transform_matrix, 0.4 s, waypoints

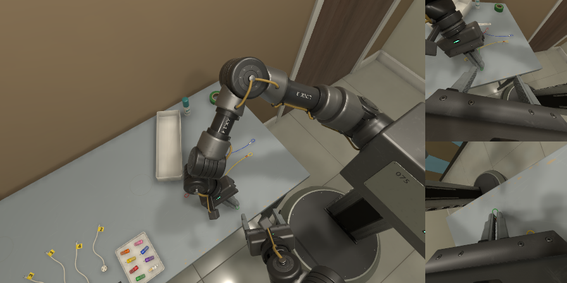R 474 -301 31, -38 41 -83, 87 -13 -47, 5. L 459 -209 136, -34 -69 -64, -90 44 0, 81. Camera 668 -127 920, -27 -40 -88, -82 57 -1
right matrix: 0.299 0.873 -0.385 0.474 0.904 -0.131 0.406 -0.301 0.304 -0.469 -0.829 0.031; gripper: 0.005
left matrix: -0.282 -0.897 -0.340 0.459 -0.578 0.442 -0.686 -0.209 0.766 0.003 -0.643 0.136; gripper: 0.081

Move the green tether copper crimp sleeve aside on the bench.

right matrix: 0.296 0.889 -0.351 0.473 0.900 -0.136 0.415 -0.300 0.321 -0.438 -0.840 0.033; gripper: 0.000
left matrix: -0.297 -0.892 -0.341 0.459 -0.577 0.452 -0.680 -0.209 0.761 -0.005 -0.649 0.136
